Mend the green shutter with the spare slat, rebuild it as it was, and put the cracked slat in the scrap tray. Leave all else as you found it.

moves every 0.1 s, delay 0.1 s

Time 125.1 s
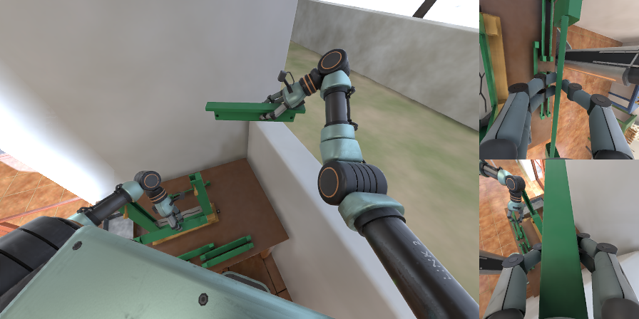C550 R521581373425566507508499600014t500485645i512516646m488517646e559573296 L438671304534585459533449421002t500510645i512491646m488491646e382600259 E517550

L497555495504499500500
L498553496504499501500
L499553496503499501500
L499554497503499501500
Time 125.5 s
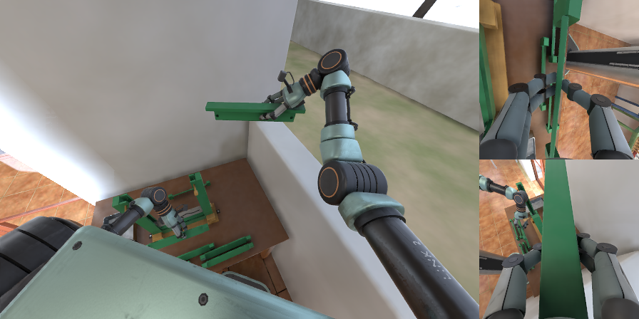C550 R521581373425566507508499600014t500485645i512516646m488517646e559573296 L436694303535586463534452419002t500510645i512491646m488491646e394613253 E517550

L498555497503500501500
L497554498504500501500
L497554498504499501500
L497549498
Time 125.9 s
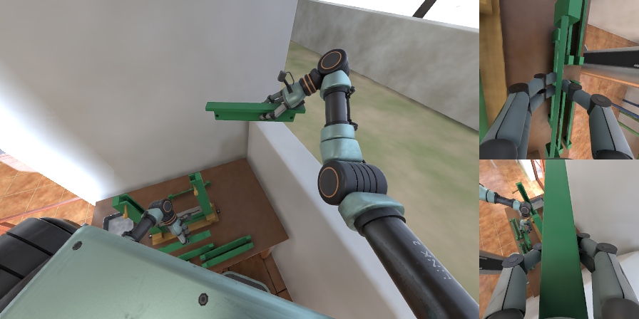C550 R521581374425566507508499600014t500485645i512516646m488517646e558573296 L435718302535588467535455418002t500510645i512491646m488490646e407622255 E517550

L499544498
L500534498501500501500
L500525498
L499517498
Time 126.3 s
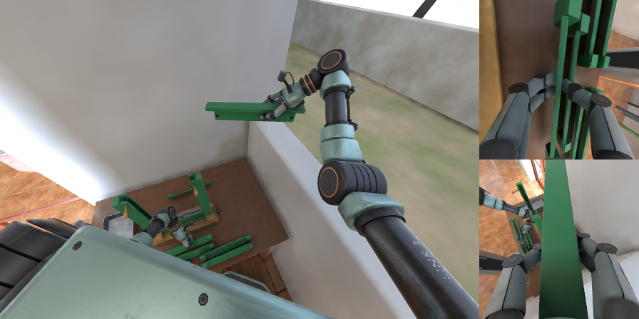C550 R521581373426566507508499600014t500485645i512516646m488517646e558573295 L435735302535588468535456417002t500510645i512491646m488490646e418626264 E517550

L500511498i500519490m500515493
hold
L500500499
hold
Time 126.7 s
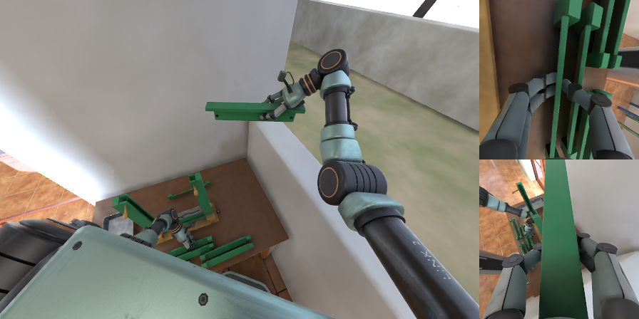C550 R521581373425566507508499600014t500485645i512516646m488517646e558573295 L434740302535588469536457417002t500510645i512491646m488490646e422626270 E517550

hold
Rt500520491m500485495
hold
hold
L500499499
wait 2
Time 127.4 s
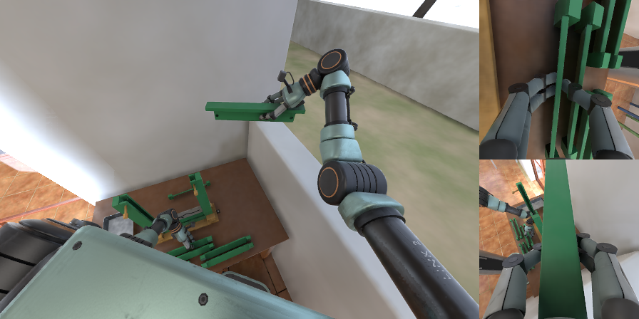C550 R521581373425566507508499600014t500485645i512516646m488516646e558573296 L434740302534588469536457417002t500510645i512491646m488491646e422626270 E517550

L501498499
hold
L501499499t500490496i500510496m500508497
L501500499t500501500i500501500m500501500
L500500499t500501500i500499500m500499500
Lt500502500i500497500m500497500
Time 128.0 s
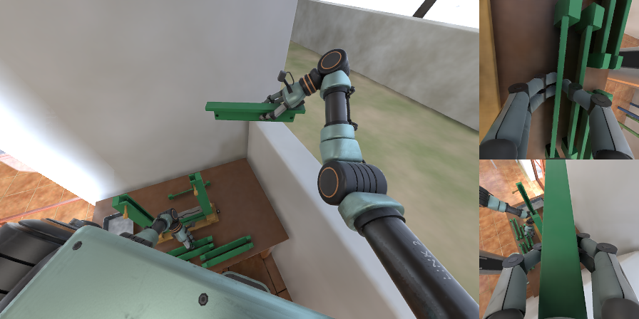C550 R521581373425566507508499600014t500485645i512516646m488516646e558573296 L435740302534588469536457417003t500511645i512491647m488490647e423626271 E517550

Lt500503500i500496500m500496500
Lt500507500i500491500m500492500
L500495501t500508500i500492500m500492500
L499487505
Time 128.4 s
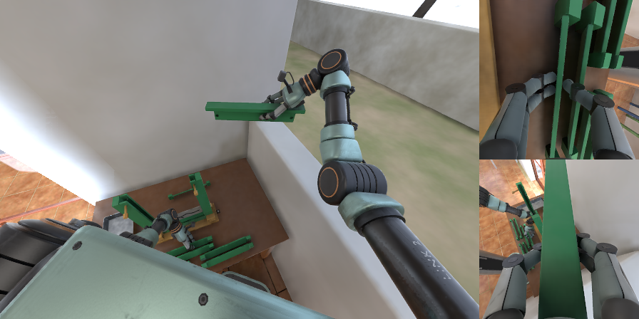C550 R521581373425566507508499600014t500485645i512516646m488516646e558573296 L434740302534588469536457417012t500515646i512486647m488486647e423626271 E517550

L497477509i500497500
L497468512
L499460512499501501500
L502452511499503501500
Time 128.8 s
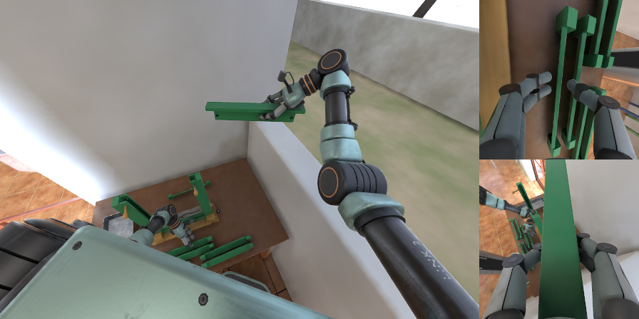C550 R521581373425566507508499600014t500485645i512516646m488516646e558573295 L433732306534589469536457417024t500521646i512481647m488480647e418625266 E517550

L503451513498503501500
L501452520498502502500
L496457528499502502500
L491464537
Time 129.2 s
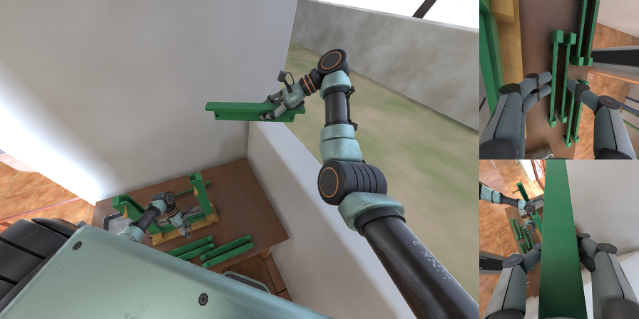C550 R521581373425566507508499600014t500485645i512516646m488516646e559573296 L434713312531589466534456417024t500521646i512480647m488480647e410622263 E517550

L486473542
L483483544500499499500
L483495540501499498500
L486508532502498498500
